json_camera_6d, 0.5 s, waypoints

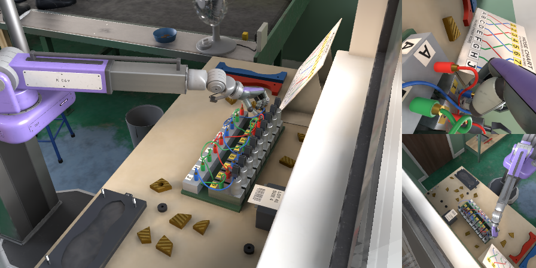R 227 -71 1541, 56 82 12, 63 -52 58, 0, tips 15 33 122, 16 63 122, 7 34 81, -8 29 73, -18 31 66. Base. Camera 962, -4 -79 -61
{"arm": {"position": [0.227, -0.071, 1.541], "rotation": [-0.533, 0.250, 0.808, 0.632, -0.517, 0.577], "gripper": 0.000, "thumb": [0.015, 0.033, 0.122], "index": [0.016, 0.063, 0.122], "middle": [0.007, 0.034, 0.081], "ring": [-0.008, 0.029, 0.073], "little": [-0.018, 0.031, 0.066]}, "base": [0.000, 0.000, 0.000]}

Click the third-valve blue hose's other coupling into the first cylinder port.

{"arm": {"position": [0.227, -0.083, 1.526], "rotation": [-0.688, 0.033, 0.725, 0.615, -0.504, 0.607], "gripper": 0.001, "thumb": [0.015, 0.034, 0.122], "index": [0.015, 0.063, 0.123], "middle": [0.007, 0.036, 0.086], "ring": [-0.009, 0.032, 0.078], "little": [-0.018, 0.032, 0.070]}, "base": [0.000, 0.000, 0.000]}
